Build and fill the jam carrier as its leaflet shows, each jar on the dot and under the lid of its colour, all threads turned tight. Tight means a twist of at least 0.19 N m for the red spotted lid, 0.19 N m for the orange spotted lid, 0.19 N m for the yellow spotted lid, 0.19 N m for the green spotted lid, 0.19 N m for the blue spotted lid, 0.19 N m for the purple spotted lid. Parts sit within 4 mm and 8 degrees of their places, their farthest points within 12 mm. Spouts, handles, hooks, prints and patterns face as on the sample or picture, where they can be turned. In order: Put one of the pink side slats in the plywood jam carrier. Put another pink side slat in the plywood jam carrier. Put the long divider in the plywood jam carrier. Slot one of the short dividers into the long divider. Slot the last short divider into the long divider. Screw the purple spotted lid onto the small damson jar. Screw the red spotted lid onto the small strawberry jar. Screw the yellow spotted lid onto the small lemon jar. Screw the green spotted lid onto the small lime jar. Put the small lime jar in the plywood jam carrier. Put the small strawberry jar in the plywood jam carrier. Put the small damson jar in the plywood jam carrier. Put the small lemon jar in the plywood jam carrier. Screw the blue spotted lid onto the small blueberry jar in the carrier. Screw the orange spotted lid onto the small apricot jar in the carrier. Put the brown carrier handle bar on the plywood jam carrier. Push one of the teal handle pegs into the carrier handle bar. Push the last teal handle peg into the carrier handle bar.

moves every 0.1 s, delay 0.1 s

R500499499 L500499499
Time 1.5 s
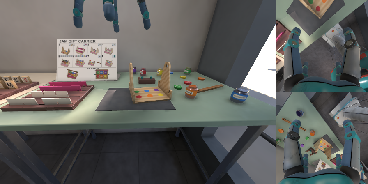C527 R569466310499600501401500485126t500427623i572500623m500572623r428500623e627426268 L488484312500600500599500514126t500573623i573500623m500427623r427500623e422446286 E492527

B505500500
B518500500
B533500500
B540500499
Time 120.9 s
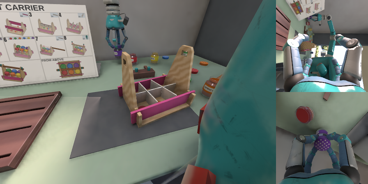C538 R473520385499600501400499499036t500477622i525500622m500526623r476500622e532443351 L416487251552500585440429537091t500552623i552500623m500448624r448500623e399494132 E451538

R503476467499461500500t500532479i458500468m500456467r541500469 L543499546500499500500
R502478466499455500500t500533477i457500465m500455464r542500466 L541499545
R500479466499450500500i457500466 L540499544
R499479466499447500500 L535499538
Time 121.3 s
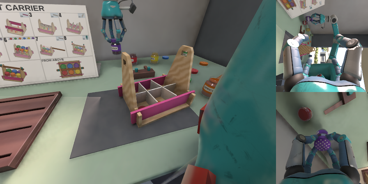C538 R474510370499600500420499441035t500477622i525500622m500525622r476500622e539435350 L434487272552500585439429537091t500552623i552500623m500448624r448500623e390493152 E451538

R499479466499446500500 L527499530
R498479464499446500500 L519499520
R497479464499446500500e502491496 L513499512
R495480465499445500500e498491496 L506499505
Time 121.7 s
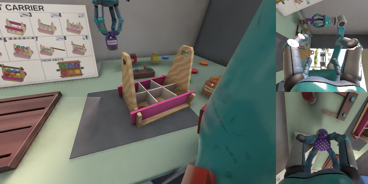C538 R473502355499600499488499401035t500477622i525500622m500525622r476500622e543431349 L445487284552500586439429537091t500552623i552500623m500448624r448500623e385484172 E451538

R494480465499445500500
R494480465499446500500
R494481465499446500500
R492481465499446500500
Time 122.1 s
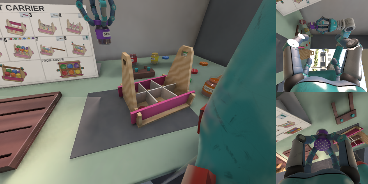C538 R471494340500600498565499424035t500477622i525500622m500525622r476500622e542428347 L446487285552500586439429537091t500552623i552500623m500448624r448500623e385483175 E451538

R491481465499445500500e486495495
R490481466499446500500e484494494
R489481465499446500500e481495493
R488482466499446500500e479497493
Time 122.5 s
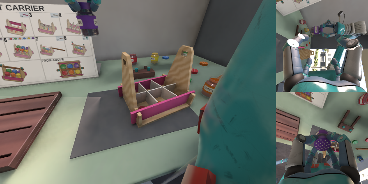C538 R467486325502600499600498496035t500477622i525500622m500525622r476500622e536427345 L446487285552500586439429537091t500552623i552500623m500448624r448500623e384483175 E451538

R487482467499447500500e478498492
R486482467499450500500e476498490
R486483467500455500500e475498489
R485484469500462500500e476497488
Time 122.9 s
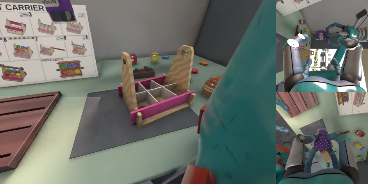C538 R461479311503600500574498568035t500477622i525500622m500525622r476500622e526425342 L446487285552500586439429537091t500552623i552500623m500448624r448500623e384483175 E451538

R486486472500469500500
R487488475499477500500
R488490479499485500500
R490493484500491501500
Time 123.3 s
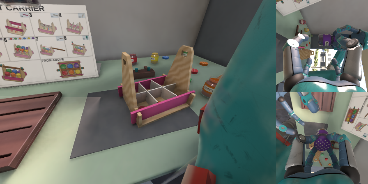C538 R454474299502600501540498592035t500477622i525500622m500525622r476500622e516424336 L446487285552500586439429537091t500552623i552500623m500448624r448500623e385483175 E451538

R493496487
R496498491500499500500
R498498494
R499498497
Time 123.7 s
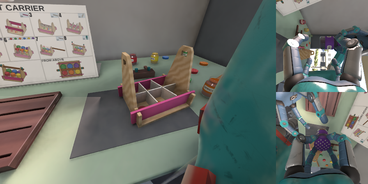C538 R451473294502600501534498594035t500477622i525500622m500525622r476500622e511424333 L446487285552500586439429537091t500552623i552500623m500448624r448500623e385483175 E451538

hold
hold
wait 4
L501498499
hold
